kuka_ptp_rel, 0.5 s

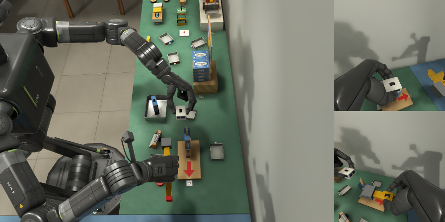R joints 52 50 -23 93 78 -74 34, 557 -274 264, 0 59 -81, 100 1 0, 8, tips 14 30 124, 15 61 125, 6 45 62, -10 43 56, -22 42 51. L joints 78 16 -64 82 55 -58 76, 601 -88 263, -1 -65 -76, -100 1 0, 29, tips 15 -23 124, 24 -67 126, 6 -67 126, -10 -43 56, -22 -42 51. Torso joints 287. Base. Camera 650 -723 1143, -9 58 -81, 100 3 -9

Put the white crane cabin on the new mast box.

R: PTP_REL {A1 0.01, A2 0.01, A3 -0.02, A4 0.18, A5 -0.07, A6 -0.02, A7 0.17}
R: GRIP(0.0)
L: PTP_REL {A1 -1.14, A2 -3.92, A3 -0.53, A4 -5.87, A5 -1.12, A6 3.03, A7 -1.99}
L: GRIP(14.1)
